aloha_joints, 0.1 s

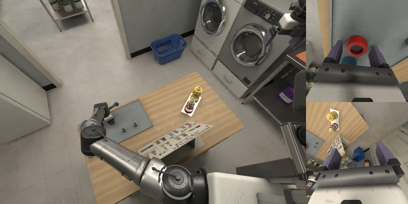R joints 129 16 -120 54 -50 99 -148, 622 -163 583, 0 0 -100, 0 -100 0, 94. L joints 66 72 -108 58 108 -52 -65, 404 693 36, 0 0 -100, -72 -69 0, 72. Torso joints 552. Base. Camera 47 287 1002, 48 10 -87, 13 -99 -4
[1.150, 1.260, -1.884, 1.019, 1.878, -0.903, -1.134, 0.76, 2.246, 0.272, -2.101, 0.946, -0.874, 1.720, -2.592, 1.00, 0.552, 0.000, 0.000, 0.000]

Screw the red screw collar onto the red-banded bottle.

[1.133, 1.249, -1.882, 1.004, 1.887, -0.889, -1.140, 0.76, 2.246, 0.272, -2.101, 0.946, -0.874, 1.720, -2.592, 1.00, 0.553, 0.000, 0.000, 0.000]
